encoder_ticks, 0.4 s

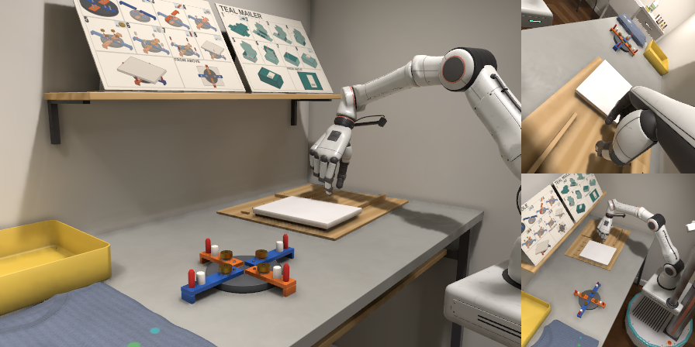R joints 7 34 71 -2 96 -151, 686 7 76, 18 -15 -97, -27 94 -20, 25, tips 21 34 177, 22 99 178, 9 61 106, -14 57 94, -30 56 85. Torso joints 368. Base. Camera -278 972 358, 81 -56 -18, -57 -82 0
2123,2439,2852,2020,3144,335,25,21,34,177,22,99,178,9,61,106,-14,57,94,-30,56,85,368,0,0,2048

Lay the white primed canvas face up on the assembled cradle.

2121,2437,2861,2022,3130,341,25,22,34,177,22,99,178,9,61,106,-14,57,94,-30,56,85,368,0,0,2048
